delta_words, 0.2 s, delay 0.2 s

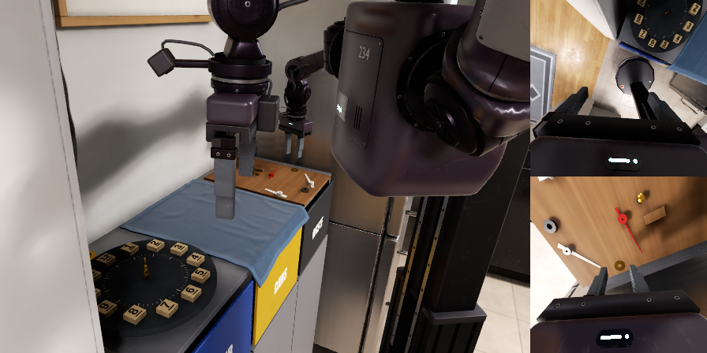R 121 473 1290, 0 100 0, -70 0 71, 40. L -24 211 448, 0 100 0, 15 0 99, 110. Base. Camera 553, 2 40 91, 100 -5 0

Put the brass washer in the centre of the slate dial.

R right 13 down 26 away 14 tipaway 0 open 1 L left 1 B500500500
